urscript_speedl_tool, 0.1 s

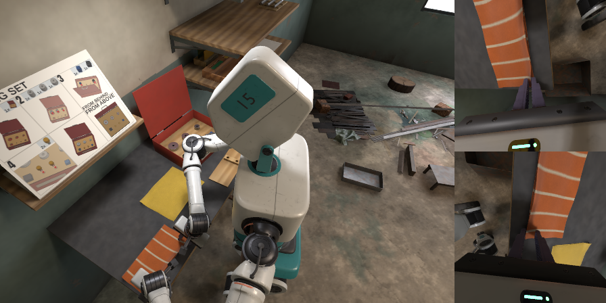R -150 1020 431, -30 94 18, -81 -34 47, 25. L -259 1019 245, -30 94 17, 81 34 -47, 8. Base. Camera 1039, 2 74 68, 100 -3 0

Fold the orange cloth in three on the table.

speedl(in_tool([0.000, 0.000, 0.000, 0.00, 0.00, 0.00]), a=5) # right
rq_move(204) # right
speedl(in_tool([0.000, 0.000, 0.000, 0.00, 0.00, 0.00]), a=5) # left
rq_move(201) # left
set_base([0.000, 0.000, 0.00])
